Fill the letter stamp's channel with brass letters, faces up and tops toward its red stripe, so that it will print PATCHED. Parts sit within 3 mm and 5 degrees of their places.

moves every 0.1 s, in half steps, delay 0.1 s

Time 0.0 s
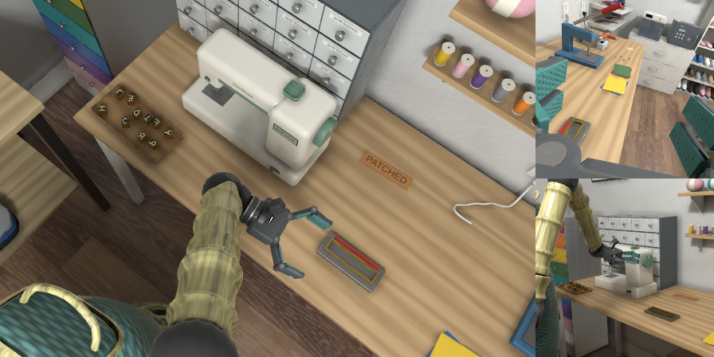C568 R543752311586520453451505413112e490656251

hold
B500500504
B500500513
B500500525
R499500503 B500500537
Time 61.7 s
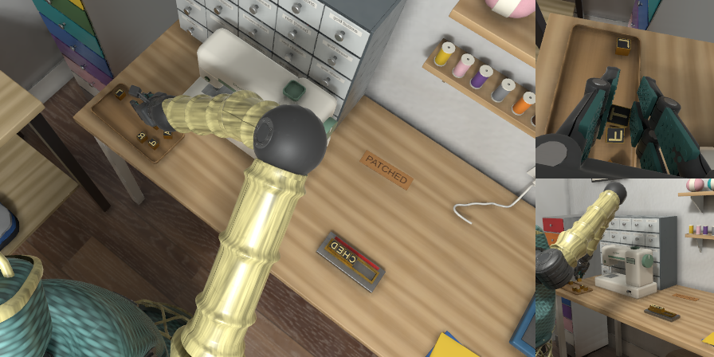C568 R435798422455573552576500565023e522671335

R590498436500550500500e557484458
R603500428500558500500e558486457
R608502424500562500500e552486456
R610502422498564500500e541484461
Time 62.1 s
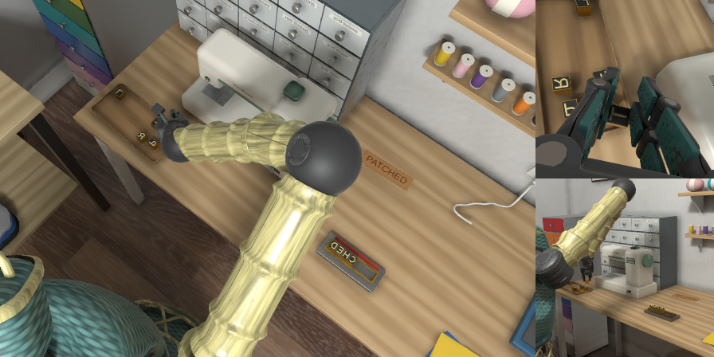C568 R456798408478573565595500532023e535667326

R610502422498564500500e533484464
R608500422498564498500e526486467
R610502421498564498500e522488470
R610500423500562498500e519486472
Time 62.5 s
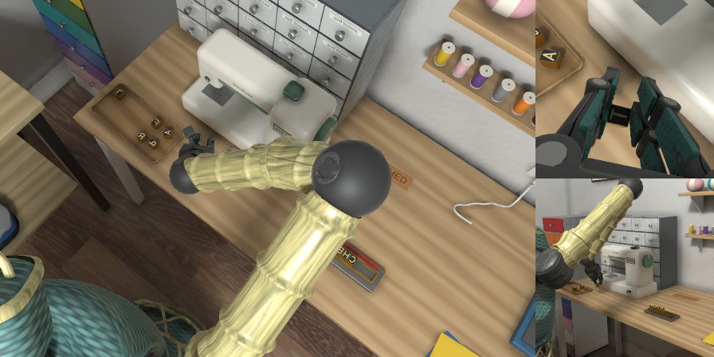C568 R480798391509573567599501485023e544665317

R608500422500564498500e521490474
R610502419498564498500e521492472
R608502420498564500500e524494469
R608502420498564500500e528496467
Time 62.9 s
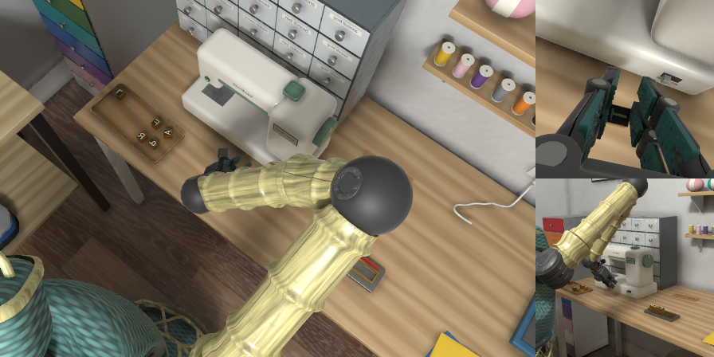C568 R504798374539573556582501443023e551663310

R610500418498564498500
R610500418498564498500
R608500418498564498500
R608500418498564498500
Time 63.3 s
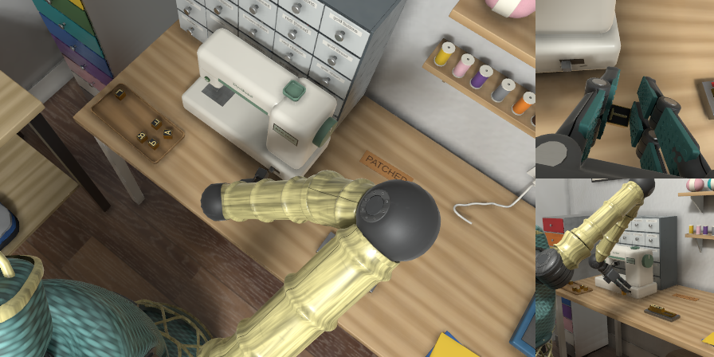C568 R528798357560574532547501412023e559663301

R608500418498564500500
R606500418500564500500
R604502418500564498500
R606504418498564498500
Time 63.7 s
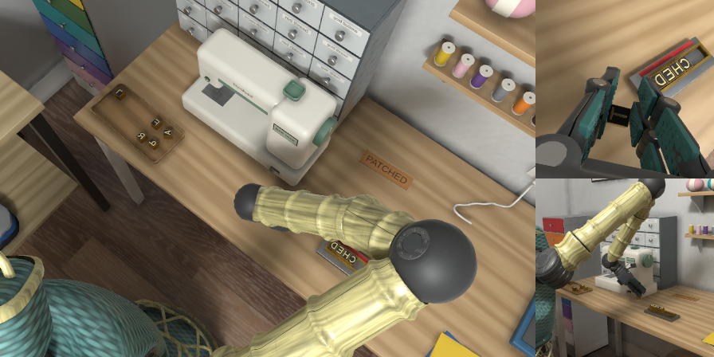C568 R552798339568574502501501400023e571665287

R606506420498564500500
R602506422498562500500
R591506428498556498500
R578508439498548498500
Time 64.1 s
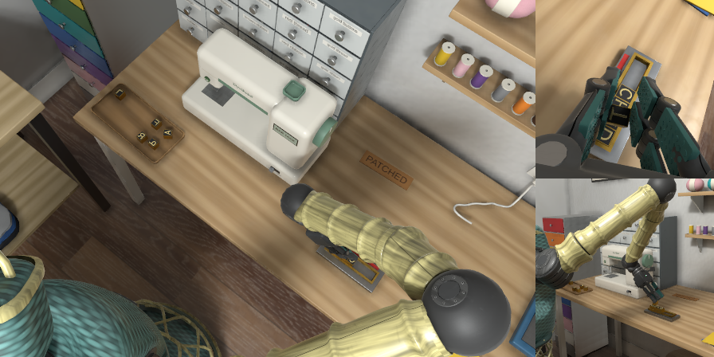C568 R575799322561574470456500410023e581668270

R551506462498532500500
R526502481500516500500
R509500493500506498500
hold
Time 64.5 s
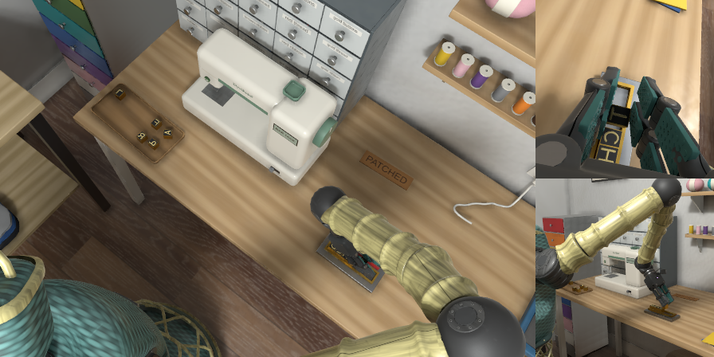C568 R584801315554574459439500421023e586672261

hold
hold
R498504502
R496508503
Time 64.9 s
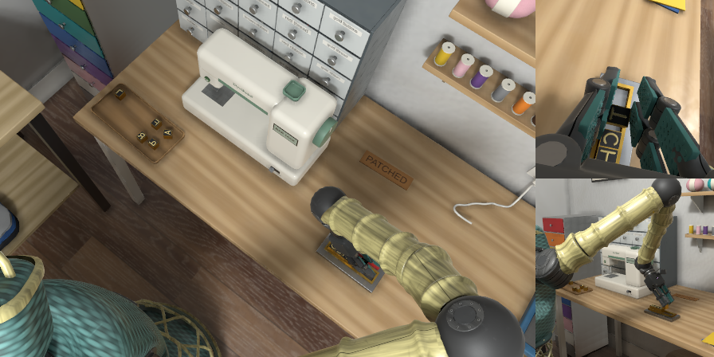C568 R584801315554573458439500421023e586672262

R496516503
R498520502
R500522500
R500518500
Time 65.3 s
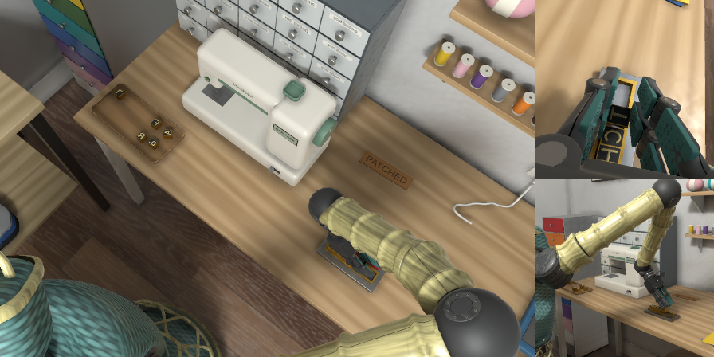C568 R584805315554573458439500421023e586673265

R496512502
R494508503
R496506503
R500504502
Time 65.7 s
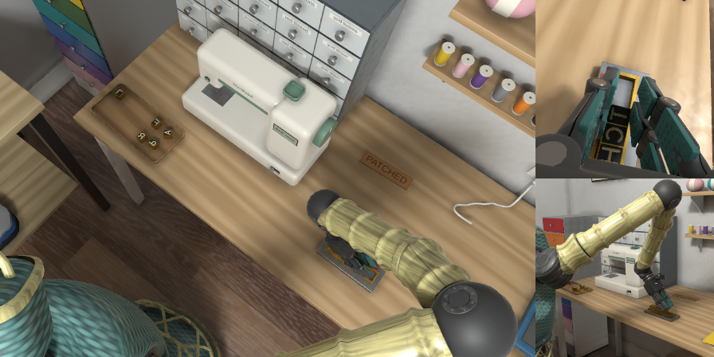C568 R583808315554573458439500421023e587675267

R500504500
hold
hold
R500500500500500500500
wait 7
R500500500500500500511
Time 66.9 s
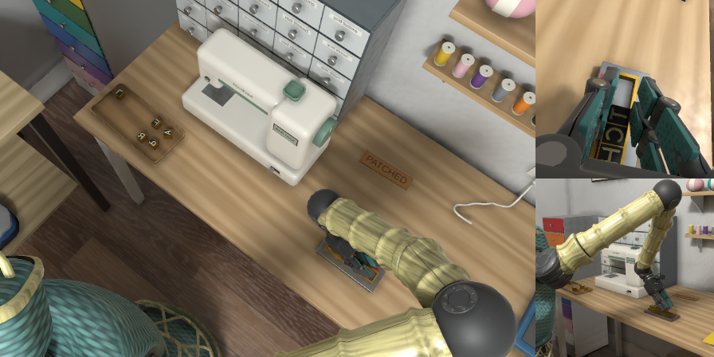C568 R583808315554573458439500421023e587675267

hold
hold
R498498500
hold
hold
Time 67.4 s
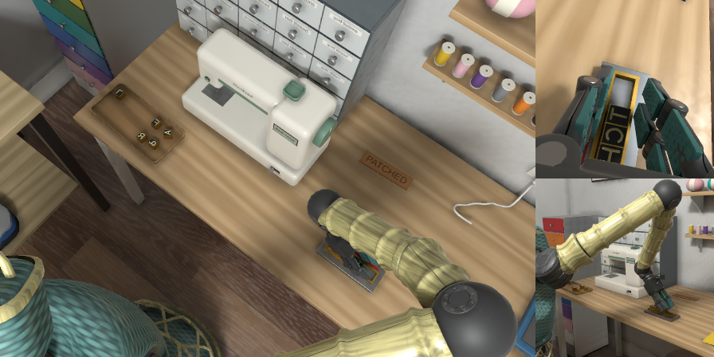C568 R583808315554573458439500421034e587675267

hold
R500494500
R498488500
R496478502500498500500
R491470507500496500500
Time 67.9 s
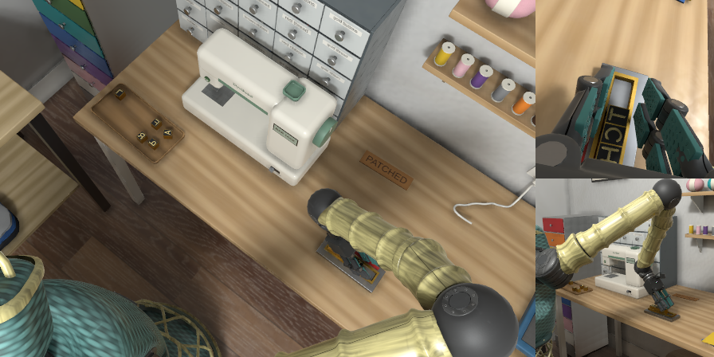C568 R583806315554573458439500421035e586674266

R469470523500486500500
R445478540500474500500
R422488559500464500500
R407496573500456500500
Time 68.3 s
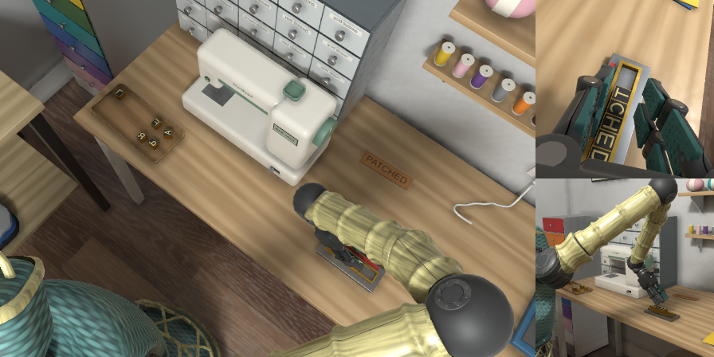C568 R575800322559573467451500413034e583670269

R398500578500452500500e453490589
R396500578500450500500
R396500578502450500500
R396500578502450502500
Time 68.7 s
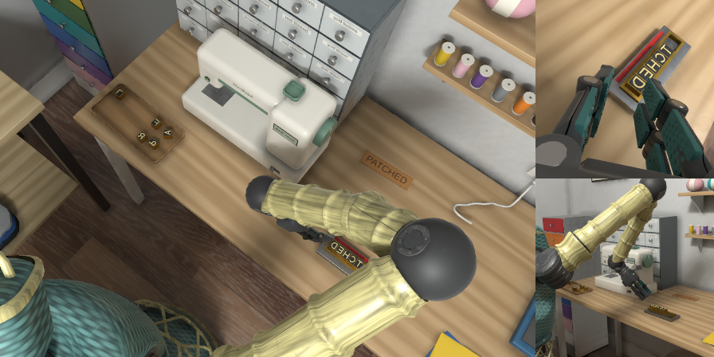C568 R552800338568573490485499401034e572667288

R394500580500450502500
R394500578500448500500
R394500578502448500500
R396498578502450502500
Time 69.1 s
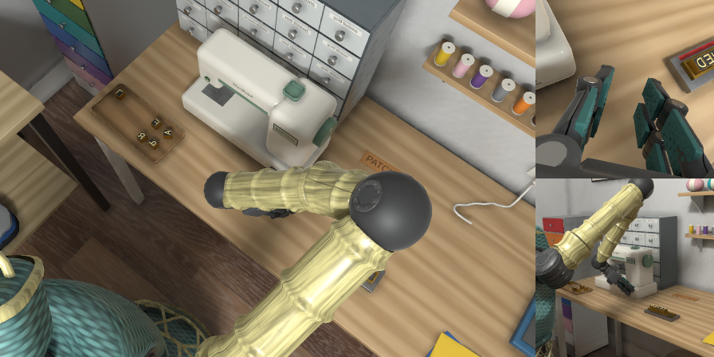C568 R529800355567573516524499403034e557665305

R396498580500450502500
R396500578500450502500
R394500580502448502500
R394498580502448502500
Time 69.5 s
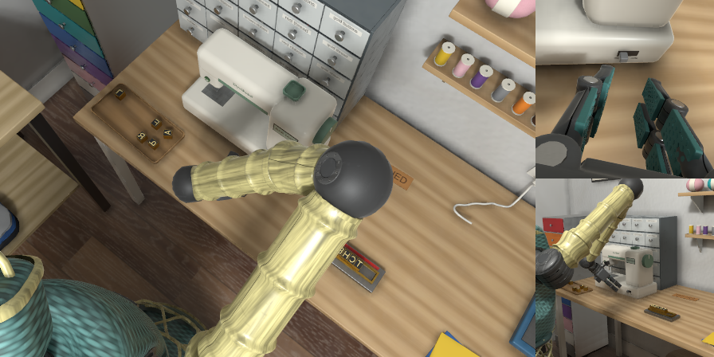C568 R505800372556573538557499418035e545665317

R394498580502450500500
R394500578502450500500
R394502578502448502500e462510532
R394502578500448502500e464512530
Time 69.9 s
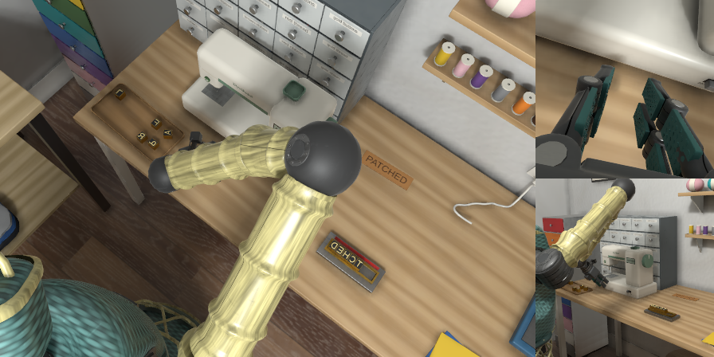C568 R482801389538573557584499445034e534667326

R394504578500448502500e466518530
R396508578502450502500e470522531
R405510571502454502500e472524529
R423508557502462502500
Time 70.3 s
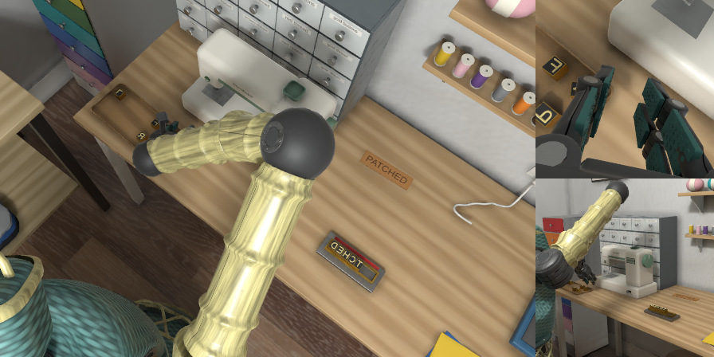C568 R458802405514574566598500479034e525670333

R449506536502474502500
R475504521502486500500
R491502509
R498500504500498502500
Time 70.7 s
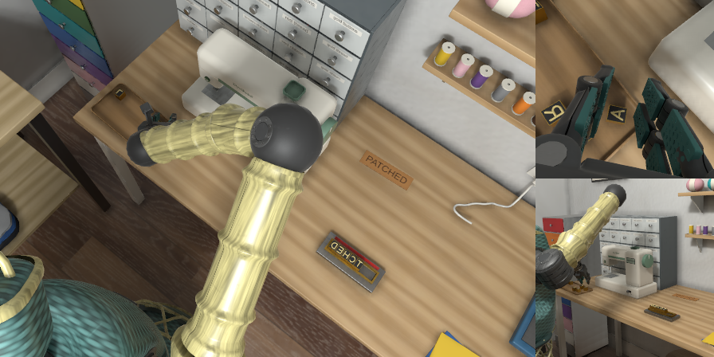C568 R448804412503573568600499496034e521673337

hold
hold
R504508502500498500500
R505518507
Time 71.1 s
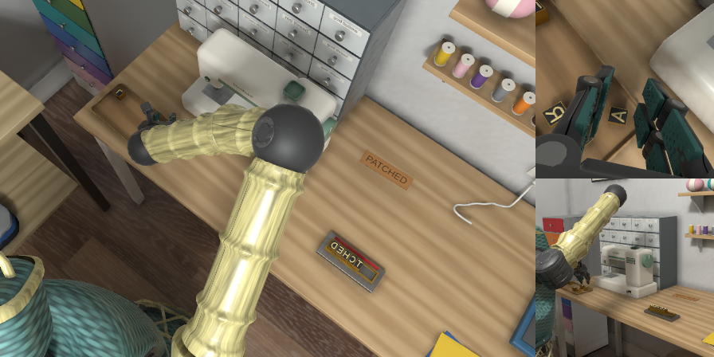C568 R448804412502573568600500497034e522674337

R505526507500498500500
R502528502
R500522500
R498514500
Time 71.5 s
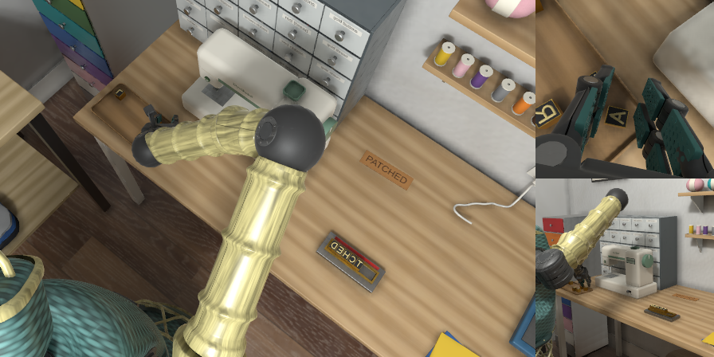C568 R449809413501574568600500498034e523678339

hold
R500502500
R500500500500500500480
hold
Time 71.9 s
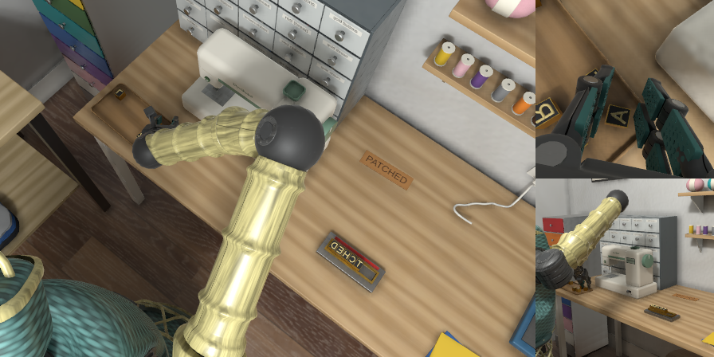C568 R449811413501573568600500498034e523680340

hold
hold
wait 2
R500486500
R500472500e493474487
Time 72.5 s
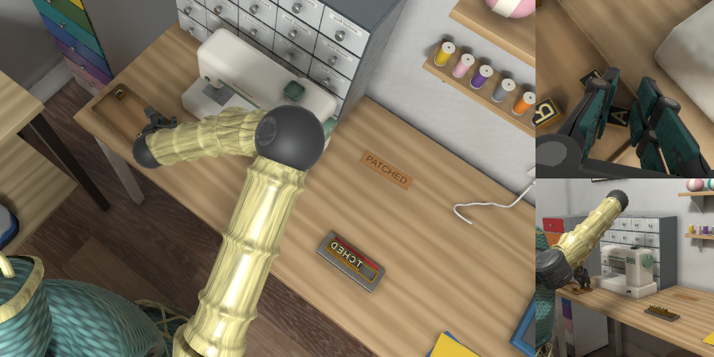C568 R449811413501574568600500498023e523680340

R498460498e492462481
R500452496e495458475
R507456495500502498500
R518468488500508500500
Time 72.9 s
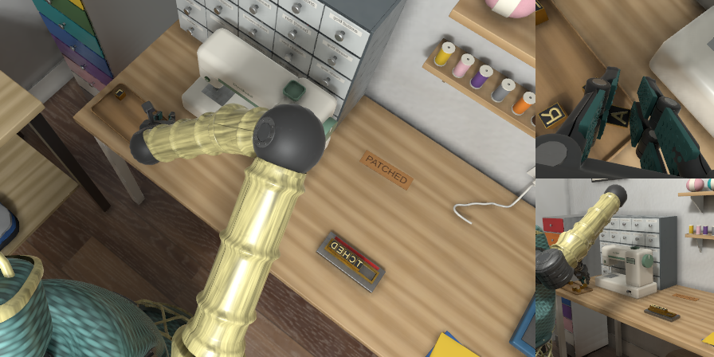C568 R449803413501573568600500498023e522673336

R544482471500520500500
R570494452500532500500
R590500434500540500500e531486474
R604502424500548500500e530484471
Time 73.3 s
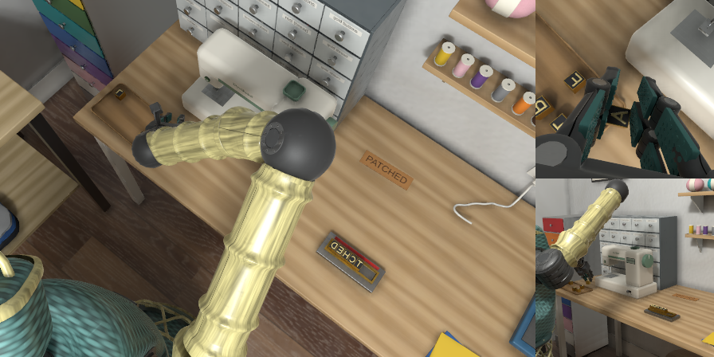C568 R458798407511573567599500484023e526668331

R606500420500550498500e534484470
R608500422498550498500e534488470
R610502420498552498500e536488468
R608502420500552500500e538492466
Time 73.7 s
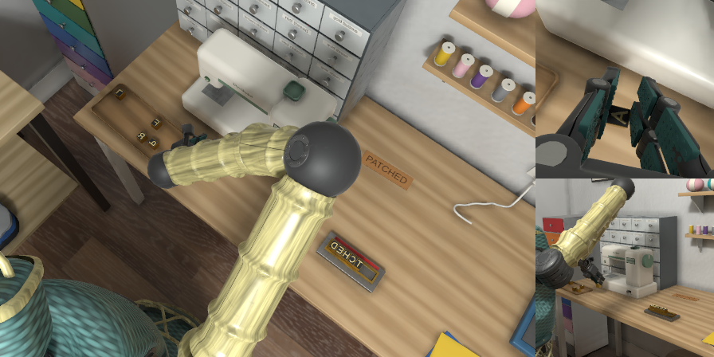C568 R482798390533573559587501450023e535665324

R608500420500550500500e541492463
R608498418498550498500
R606500418498552498500
R606502420498552498500
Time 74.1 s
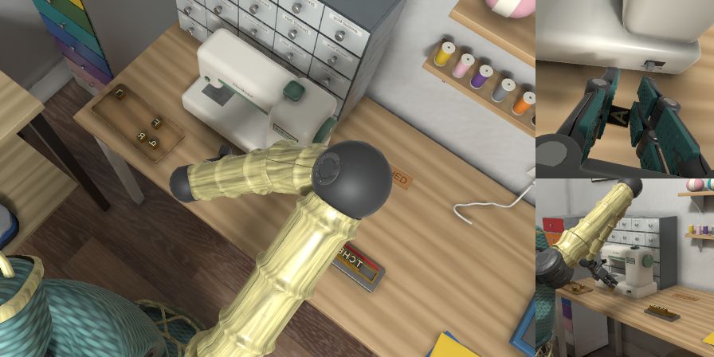C568 R506798373552573543563501422023e545663315

R608500420498550498500
R608500418500550500500
R606500418500552500500
R606500418498552498500
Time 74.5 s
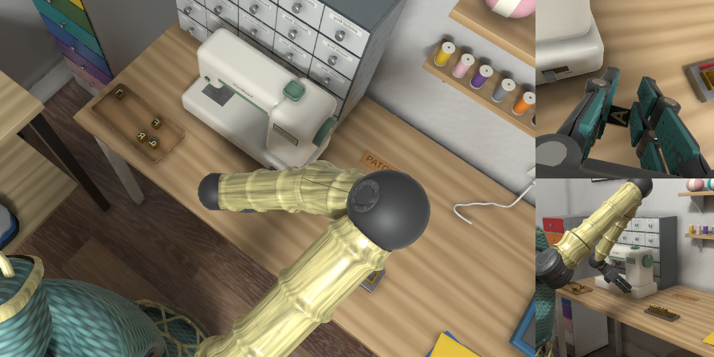C568 R529798356564574521530501405023e558663303

R604500420498550498500
R604500418498550500500
R606502418498550500500
R606502420500550498500
